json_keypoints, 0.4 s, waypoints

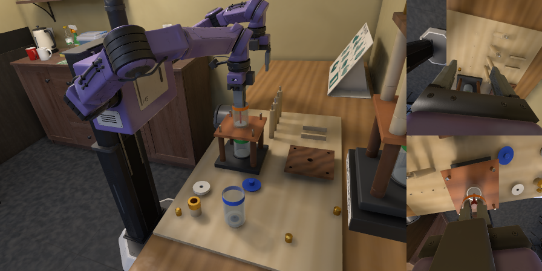R 455 1 227, 0 0 -100, 1 -100 0, 16. L 444 272 263, 0 0 -100, 100 1 0, 73. Base. Camera 696 -769 627, -38 76 -53, 92 39 -10
{"right": {"points": [454.8, 1.2, 347.0, 454.7, 18.9, 227.0, 455.0, -16.7, 227.0]}, "left": {"points": [443.8, 271.1, 382.9, 490.0, 272.0, 262.8, 397.0, 271.0, 263.0]}, "base": [0.0, 0.0, 0.000]}

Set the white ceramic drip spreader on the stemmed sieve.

{"right": {"points": [442.5, -30.5, 396.7, 442.4, -11.8, 276.8, 442.4, -47.4, 276.5]}, "left": {"points": [444.0, 271.2, 383.0, 489.7, 271.8, 262.7, 396.7, 271.0, 263.4]}, "base": [0.0, 0.0, -0.001]}
